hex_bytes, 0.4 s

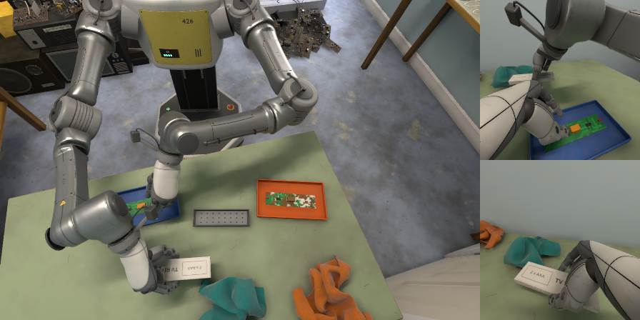R -133 677 19, 48 87 3, 7 0 -100, 30, tips 13 17 134, 17 77 135, 7 49 68, -11 46 61. L -228 685 199, -51 85 -13, -25 0 97, 10, tips 15 -32 134, 16 -69 136, 7 -47 80, -11 -43 71. Base. Camera 742, 4 90 44, 100 -4 0

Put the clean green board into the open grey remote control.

800800800800800800DCA8008008008008008008008008008008008008FD8438E08268097C6E65800800800800800800800800800800800800800800800
